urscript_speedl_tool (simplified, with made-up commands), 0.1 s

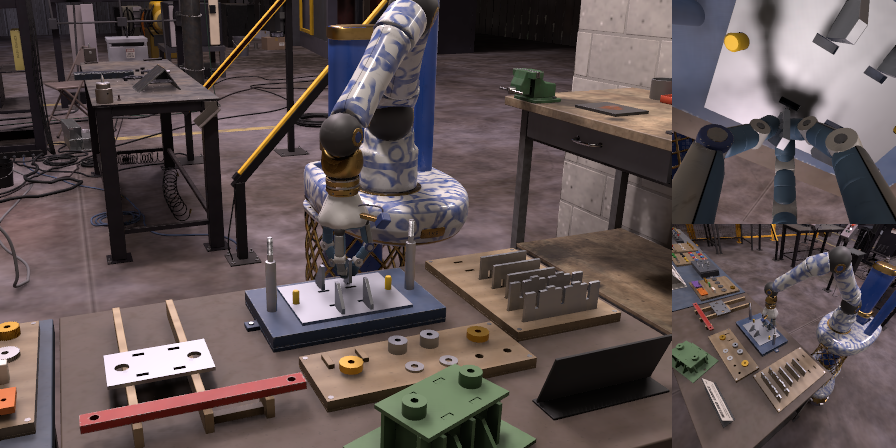R 16 507 1200, 3 100 2, -95 4 -31, 2, tips 0 -12 146, 6 4 145, -6 4 144. Base. Camera 1388, 0 33 94, 100 0 0

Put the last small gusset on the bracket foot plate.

speedl(in_tool([-0.001, -0.002, 0.014, 0.00, 0.00, 0.00]), a=5)
rq_move(255)
set_thumb([0.000, 0.000, 0.000])
set_index([0.000, 0.000, 0.000])
set_middle([0.000, 0.000, 0.000])
set_base([0.000, 0.000, 0.00])
